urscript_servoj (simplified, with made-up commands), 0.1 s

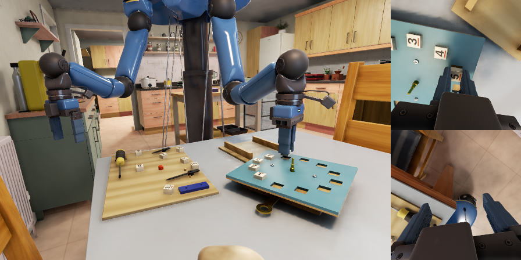R joints -8 28 83 0 -111 7, 590 -148 102, 0 0 -100, 0 -100 0, 94. L joints 41 14 99 0 -113 -150, 403 497 68, 0 -1 -100, -95 32 0, 20. Torso joints 655. Base. Camera 1005 506 267, -88 -42 -24, -42 91 -5
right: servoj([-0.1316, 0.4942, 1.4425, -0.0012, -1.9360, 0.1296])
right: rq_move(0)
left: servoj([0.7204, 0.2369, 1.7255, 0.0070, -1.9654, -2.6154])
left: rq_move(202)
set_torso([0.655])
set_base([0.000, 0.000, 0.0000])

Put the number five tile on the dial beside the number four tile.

left: servoj([0.7203, 0.2296, 1.6999, 0.0069, -1.9322, -2.6150])
left: rq_move(255)
set_base([0.000, 0.000, 0.0002])
